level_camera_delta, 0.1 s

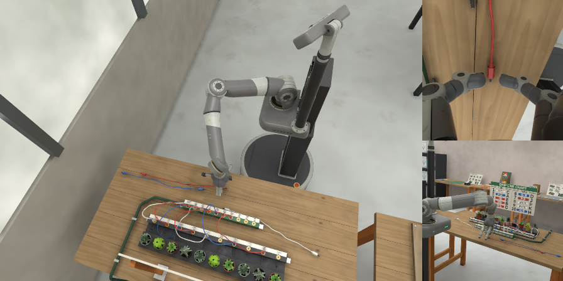R -79 1509 568, 0 100 0, 21 0 98, 20, tips 0 -23 158, 30 124 157, 0 20 160, -30 125 157. Base. Camera 1547, -8 86 50, 100 9 0

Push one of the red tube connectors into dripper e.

R500517500500500500499t500500500i500500500m500500500 B500500500
